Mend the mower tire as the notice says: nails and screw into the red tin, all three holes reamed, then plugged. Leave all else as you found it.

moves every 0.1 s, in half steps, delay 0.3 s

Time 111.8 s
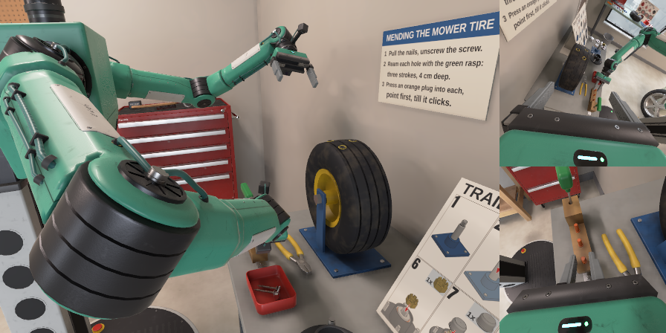C519 R500610419490571570599500514024e473529304 L537515489514559420408477467110e450524559

hold
R498500500
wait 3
R498498500500500500476
hold
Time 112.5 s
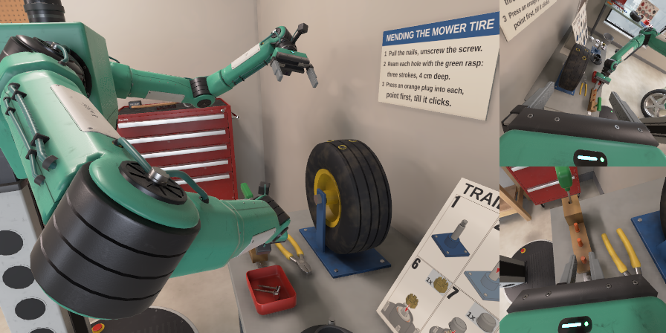C519 R500610419490571570599500514024e473530304 L537515489514559420408477467110e450524559

hold
R498498502
R498486502
R498464500
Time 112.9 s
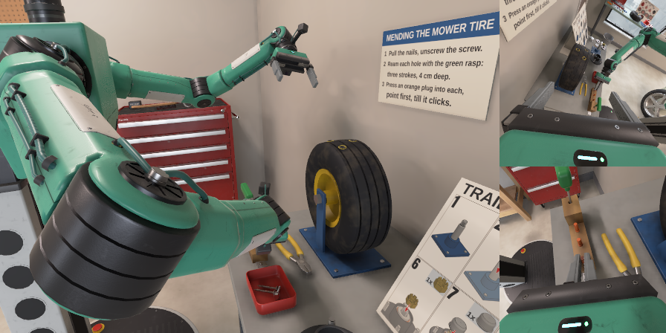C519 R500610419490571570599500514007e473530304 L537515489514559420408477467110e450524559

R498446498
R498438494500502500500
R501436482500506500500
R504428468500510500500
R509418458500514500500
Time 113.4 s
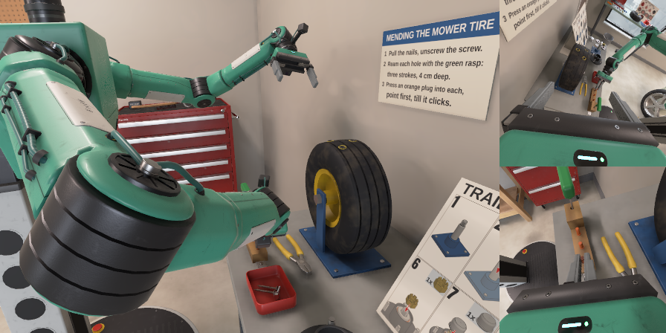C519 R500604419490571570599501513006e472527302 L537515489514559420408477467110e450524559

R513406459500516500500
R518398471500518500500
R525392490500518500500
R530392508500518500500
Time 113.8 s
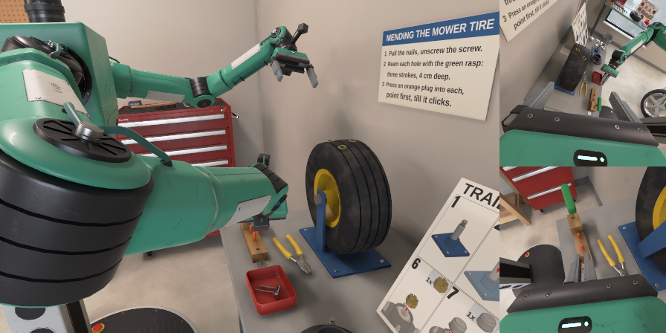C519 R501589413495571571600500506006e466518295 L537515489514559420408477467110e450524559

R533392520500516500500
R533394524500516500500
R532394526500516498500e527486514
R534394526500518498500
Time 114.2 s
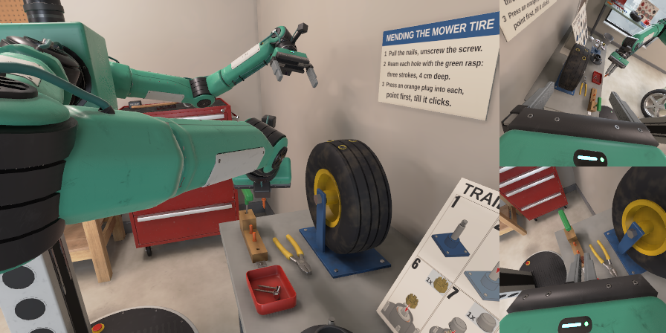C519 R506568409505571570600500493006e460510291 L537515489514559420408477467110e450524559

R538396526500518500500
R548406527500520500500
R566416530500520500500
R584440531500520500500
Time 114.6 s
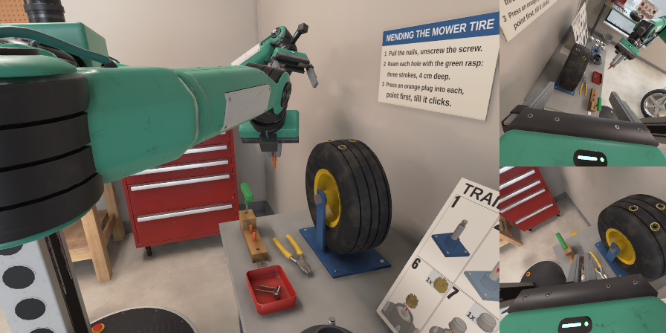C519 R514546414514571569598500481006e465507293 L537515489514559420408477467110e450524559

R598464530500520500500e563498552
R605486526500520498500e559500554
R609496525500520498500e555504553
R605506524500520498500e551508553
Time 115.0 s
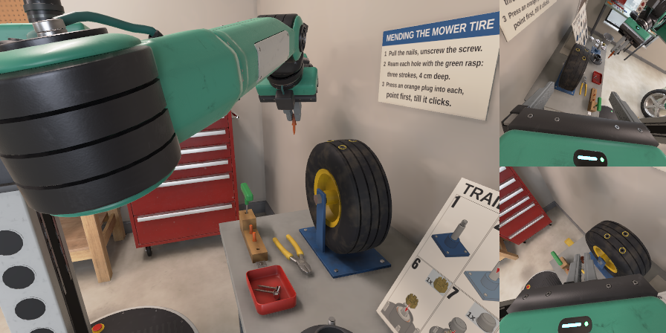C519 R528529420523571567594501467006e476506301 L537515489514559420408477467110e450524559

R597512522500518498500
R573524517500514498500
R540536508500512498500
R514534503500508498500
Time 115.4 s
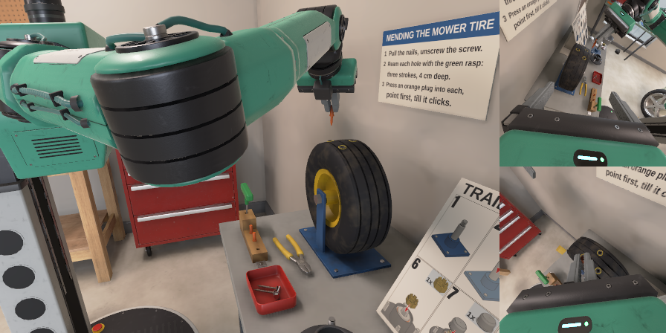C519 R550528425532571563589501455006e487506311 L537515489514559420408477467110e450524559

R500518500
R498504500500502500500
hold
hold
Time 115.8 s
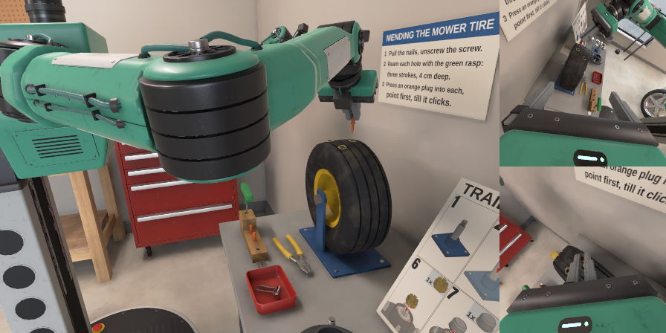C519 R561534427538571560585500447006e491509316 L537515489514559420408477467110e450524559

R498500500
R498504502
R498510502
R498510502
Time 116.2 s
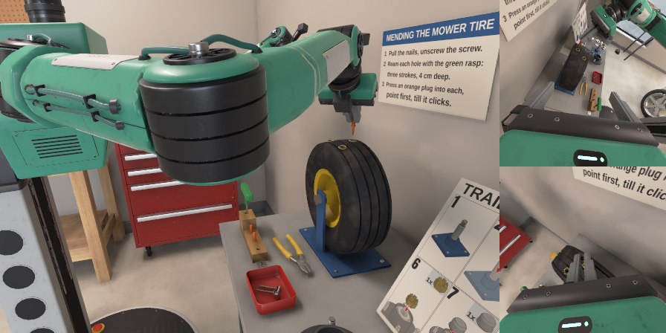C519 R561535427538571560584500446006e491509316 L537515489514559420408477467110e450524559

R498510502
R498510500
R496510500
R496510500
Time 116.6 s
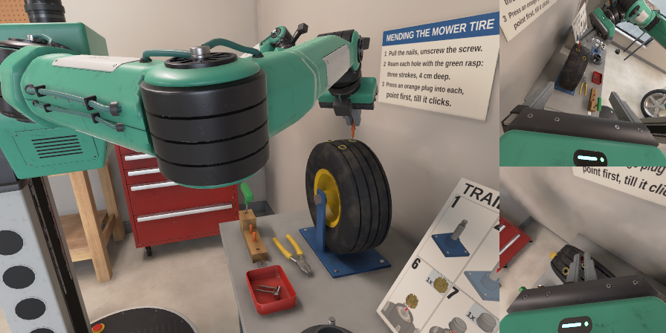C519 R561537427538571560584500446007e491510316 L537515489514559420408477467110e450524559

R496510502
R498510502
R498512502
R498514502
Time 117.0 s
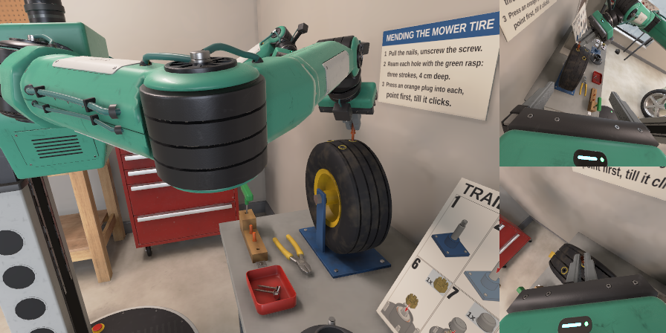C519 R561539427538570560584500446007e491511316 L537515489514559420408477467110e450524559

R498516502
R498518502
R498518502
R498522502
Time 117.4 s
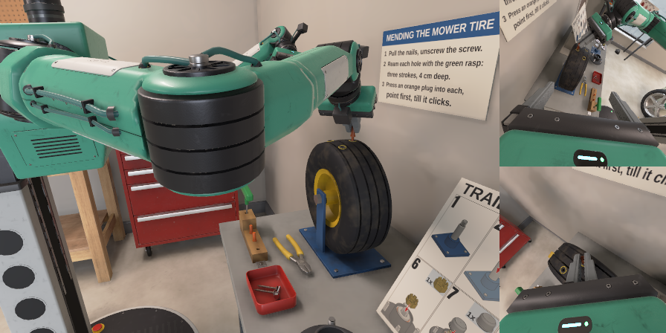C519 R561541427538570560584500446007e490512316 L537515489514559420408477467110e450524559

R498526504
R498528504
R498532504
R498532504
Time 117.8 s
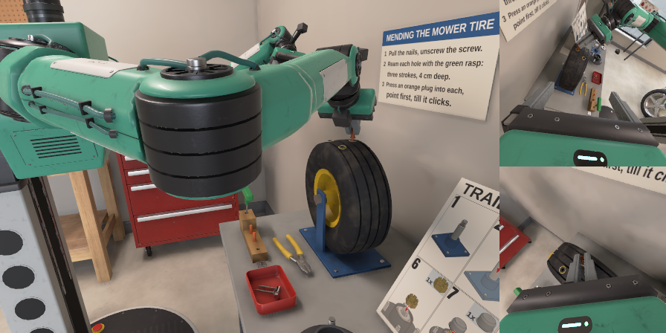C519 R561542427539569561584500446007e490512315 L537515489514559420408478467110e450524559

R498532504
R498536504
R498542504
R500500500500500500500
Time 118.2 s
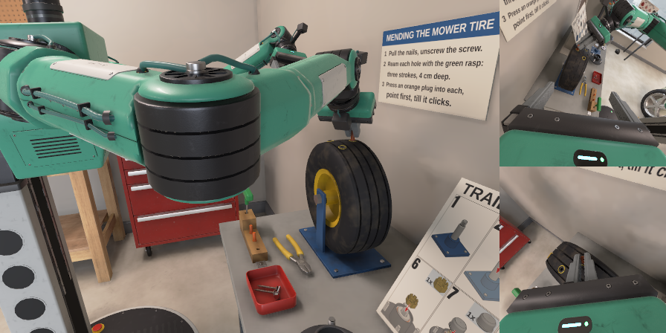C519 R561543427539569561584499446007e490513315 L537515489514559420408478467110e451524559

hold
hold
R500498502
hold
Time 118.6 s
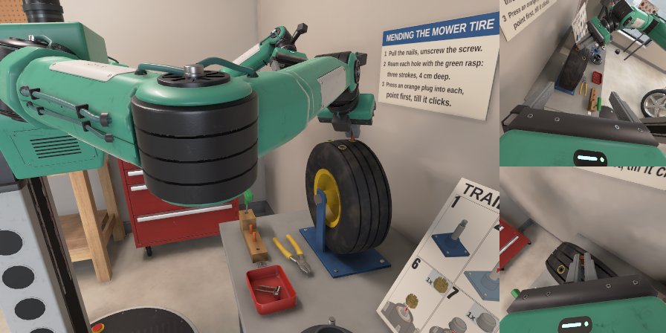C519 R561544427540568562584500446007e489514315 L537515489514559420408477467110e451525559

hold
R500500502
R500502502
hold
R500504500
hold
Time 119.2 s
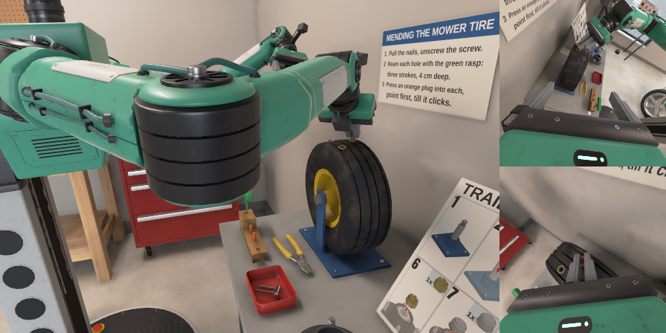C519 R561544427540568562584500446007e489513315 L537515489514559420408477467110e450524559

hold
R498498502500500500500
hold
hold
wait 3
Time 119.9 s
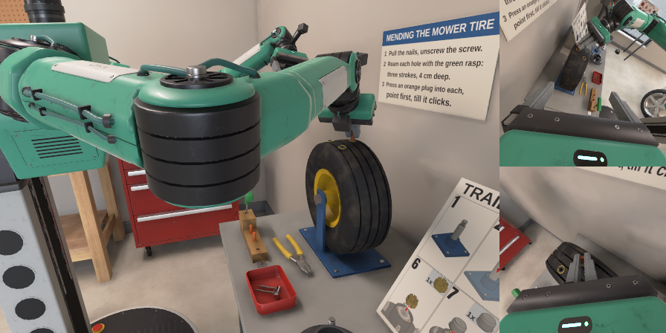C519 R561544427539568562584500446007e489514315 L537515489514559420408477467110e450524559

hold
hold
R496498502500500500519
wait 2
R498496500
R496490498
R493468492498494500500
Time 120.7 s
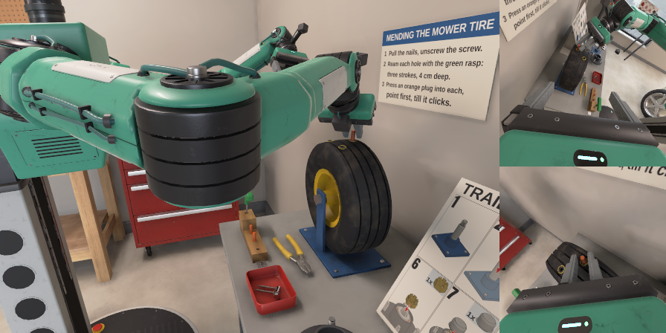C519 R561544427539568562584500446026e489514315 L537515489514559420408477467110e450524559

R479448483498488500500
R450448471498482498500
R418468463498478498500
R398494458500478498500
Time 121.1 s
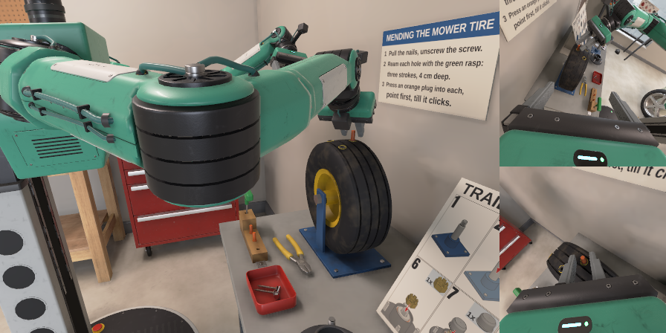C519 R561542426538568562585500448026e489513314 L537515489514559420408477467110e450524559

R392514459500478500500
R390530463500478500500
R390540469500478500500
R395556479498476500500
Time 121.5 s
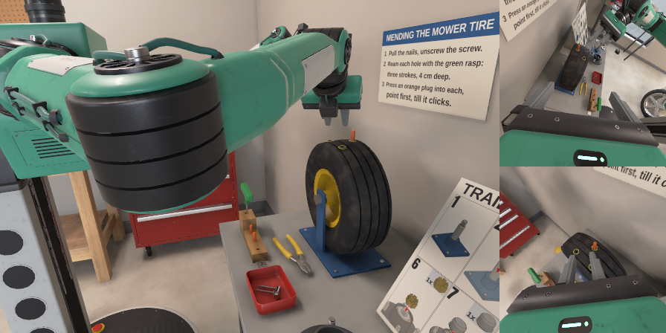C519 R547535419531568566591498460026e480510305 L537515489514559420408477468110e450524559

R404570490498476500500
R418584505500476500500
R433594516500478500500e500514502
R440602524500478500500
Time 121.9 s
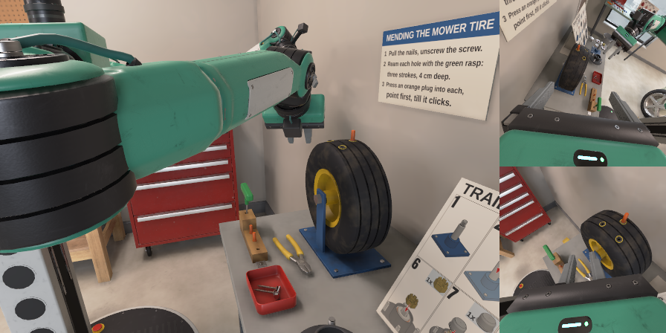C519 R525543413520569570597498475026e467509294 L537515489514559420408477467110e450524559

R448602527498480500500
R452602525498480500500
R456602523500480500500
R465600520500480500500
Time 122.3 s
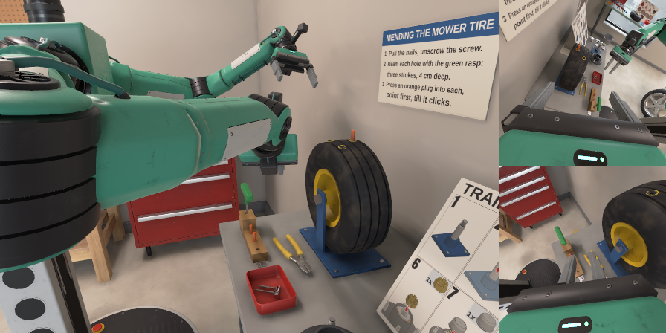C519 R510563415509569572600497491026e464512293 L537515489514559420408477467110e450524559

R477590513500484500500
R488576507498486500500
R494554504498490500500e517522519
R496528502
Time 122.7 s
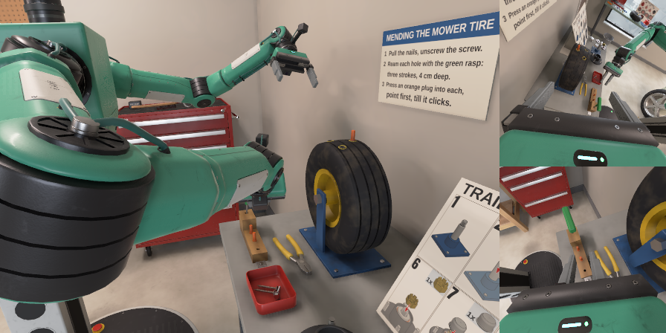C519 R502584420498569572600498505026e469520297 L537515489514559420408477467110e450524559

hold
R498498500500500498500
R498498502
hold
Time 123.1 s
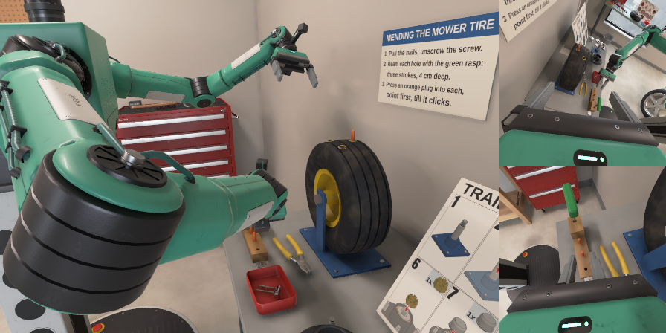C519 R500596421492569572599498513026e471525301 L537515489514559420408477467110e450524559

R498502504500500500497
R493518512498500502500
R491536521498500504500
R488546527498500504500
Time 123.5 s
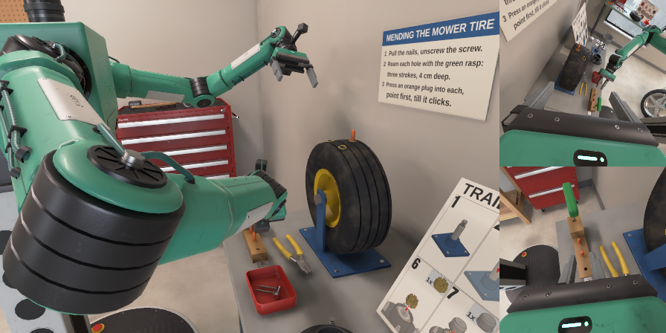C519 R500597421493569572599497513026e471526301 L537515489514559420408477467110e450524559

R490548529496500502500
R490540527
R493528524
R495514514500500500500
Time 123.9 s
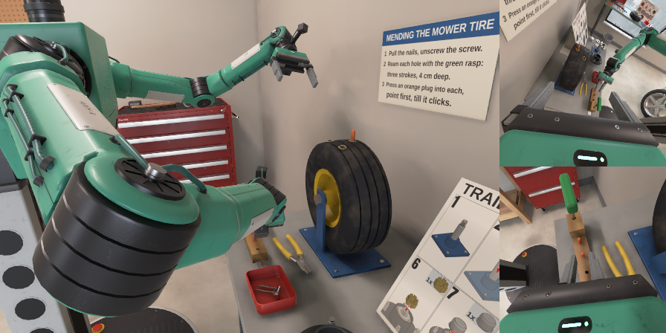C519 R499603424491570571599499513023e474530304 L537515489514559420408477467110e450524559

hold
R498498500
hold
R498498500500500500477
